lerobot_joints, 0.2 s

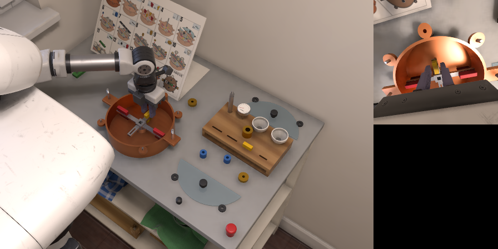R joints -76 89 97 120 95 85 136, 640 115 880, 0 0 -100, -1 -100 0, 24. Torso joints 674. Base. Camera 10 -496 1949, 49 36 -80, 59 -80 1
{"j1.pos": -76.1, "j2.pos": 88.6, "j3.pos": 97.2, "j4.pos": 120.5, "j5.pos": 95.2, "j6.pos": 84.6, "j7.pos": 135.9, "grip.pos": 22, "t1.pos": 673.9, "forward.pos": 0.0, "left.pos": 0.0, "turn_left.pos": 0.0}

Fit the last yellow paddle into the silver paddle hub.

{"j1.pos": -73.3, "j2.pos": 90.5, "j3.pos": 94.1, "j4.pos": 120.9, "j5.pos": 92.0, "j6.pos": 86.4, "j7.pos": 127.1, "grip.pos": 22, "t1.pos": 673.8, "forward.pos": 0.0, "left.pos": 0.0, "turn_left.pos": 0.0}
